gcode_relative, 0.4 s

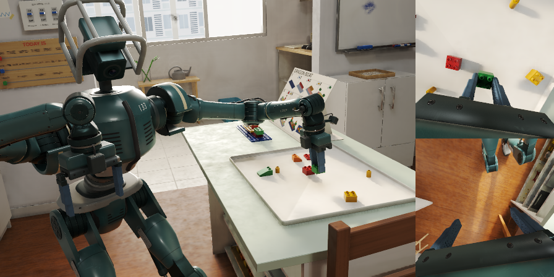R 343 -237 182, 0 0 -100, 0 100 0, 110. L 480 466 63, 6 11 -99, 89 -46 0, 31. Base. Camera 1091 -579 558, -70 65 -31, 69 72 -7

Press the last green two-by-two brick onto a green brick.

T2 G91 G1 X-102.1 Y58.6 Z15.9 A-0.3 B-0.1 C-1.1 S0.6
